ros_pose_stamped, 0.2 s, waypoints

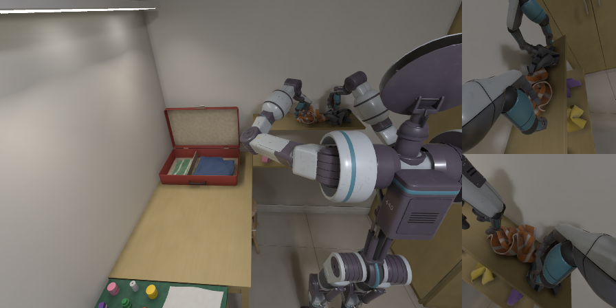R 787 -45 479, 10 1 -100, 99 12 10, 37, tips 22 29 153, 30 87 155, 5 87 155. L 795 153 432, 16 10 -98, -53 85 0, 21, tips 22 -29 153, 22 -86 155, 9 -54 93. Base. Camera -593 490 1056, 82 9 -56, 7 -100 -6
right_pose: {position: {x: 0.7870, y: -0.0455, z: 0.4792}, orientation: {x: 0.662, y: 0.748, z: 0.035, w: 0.034}}
right_gripper: {position: 0.0371}
right_thumb: {thumb_x: 0.0216, thumb_y: 0.0293, thumb_z: 0.1535}
right_index: {index_x: 0.0296, index_y: 0.0866, index_z: 0.1546}
right_middle: {middle_x: 0.0055, middle_y: 0.0870, middle_z: 0.1547}
left_pose: {position: {x: 0.7953, y: 0.1531, z: 0.4324}, orientation: {x: -0.277, y: 0.956, z: 0.026, w: 0.091}}
left_gripper: {position: 0.0214}
left_thumb: {thumb_x: 0.0216, thumb_y: -0.0287, thumb_z: 0.1531}
left_index: {index_x: 0.0224, index_y: -0.0865, index_z: 0.1550}
left_middle: {middle_x: 0.0088, middle_y: -0.0544, middle_z: 0.0932}
base: {forward: 0.0000, left: 0.0000, turn_left: 0.000}

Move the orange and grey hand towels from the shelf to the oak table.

right_pose: {position: {x: 0.7869, y: -0.0457, z: 0.4793}, orientation: {x: 0.662, y: 0.748, z: 0.038, w: 0.035}}
right_gripper: {position: 0.0370}
right_thumb: {thumb_x: 0.0217, thumb_y: 0.0289, thumb_z: 0.1536}
right_index: {index_x: 0.0296, index_y: 0.0866, index_z: 0.1542}
right_middle: {middle_x: 0.0055, middle_y: 0.0869, middle_z: 0.1547}
left_pose: {position: {x: 0.7960, y: 0.1472, z: 0.4311}, orientation: {x: -0.232, y: 0.965, z: 0.022, w: 0.116}}
left_gripper: {position: 0.0163}
left_thumb: {thumb_x: 0.0216, thumb_y: -0.0326, thumb_z: 0.1531}
left_index: {index_x: 0.0223, index_y: -0.0843, index_z: 0.1550}
left_middle: {middle_x: 0.0088, middle_y: -0.0545, middle_z: 0.0926}
base: {forward: 0.0000, left: 0.0001, turn_left: 0.000}
